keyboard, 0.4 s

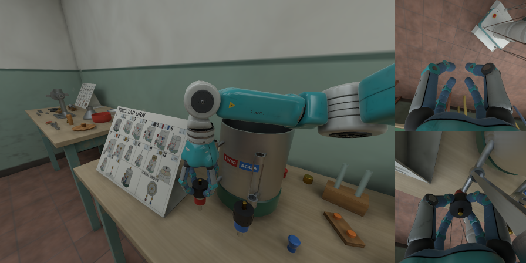R 7 257 297, 0 100 0, 56 0 -83, 35, tips 0 -23 123, 24 0 123, 0 25 123, -24 0 123. L -446 65 -34, 1 100 0, 91 -1 42, 30, tips 0 22 123, 22 0 123, 0 -22 123, -22 0 123. Base. Camera 397, 0 36 93, 100 0 0

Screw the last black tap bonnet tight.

R> thumb 0 -10 3 index 14 -1 4 middle 0 16 5 ring -14 -1 6
